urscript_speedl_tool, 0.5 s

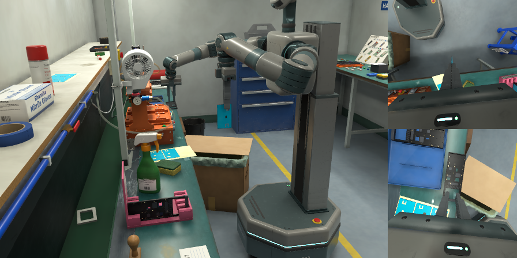R -164 570 2214, -4 95 31, 99 0 12, 20. L 124 395 1400, 0 100 0, 13 0 -99, 0. Base. Camera 632, -1 33 94, 100 3 0

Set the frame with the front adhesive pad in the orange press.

speedl(in_tool([-0.022, 0.000, 0.068, 0.00, 0.00, 0.00]), a=5) # right
rq_move(215) # right
speedl(in_tool([0.000, 0.000, 0.000, 0.00, 0.00, 0.00]), a=5) # left
rq_move(255) # left
set_base([0.000, 0.000, 0.000])
